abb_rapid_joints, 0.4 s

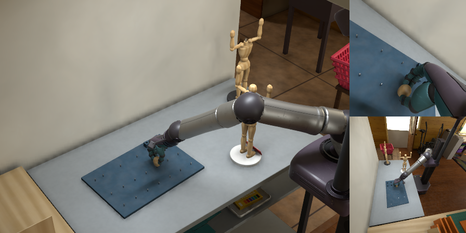R joints -58 73 -33 68 8 18 49, 614 383 58, 0 4 -100, 100 -4 0, 21, tips 15 28 124, 24 65 125, 6 64 125, -10 40 60, -21 39 55. Torso joints 689. Base. Camera -703 1328 1517, 62 -49 -61, -62 -79 0
MoveAbsJ [-57.6,72.9,-32.8,67.8,8.2,17.8,49.4], vmax, fine, tool0;
g_MoveTo 20.8;
Set_thumb [15.1,28.4,123.9];
Set_index [24.0,64.5,125.0];
Set_middle [6.1,64.0,125.4];
Set_ring [-9.6,39.9,60.3];
Set_little [-20.9,39.2,54.9];
Set_torso [689.1];
Set_base [0.0,0.0,0.0];

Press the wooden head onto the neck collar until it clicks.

MoveAbsJ [-56.1,59.2,-32.3,74.4,6.0,22.3,43.3], vmax, fine, tool0;
g_MoveTo 5.7;
Set_thumb [19.1,59.4,110.9];
Set_index [21.6,50.0,120.1];
Set_middle [5.4,47.4,118.1];
Set_ring [-9.6,40.4,57.6];
Set_little [-21.0,40.2,52.5];
Set_base [0.2,0.0,0.0];
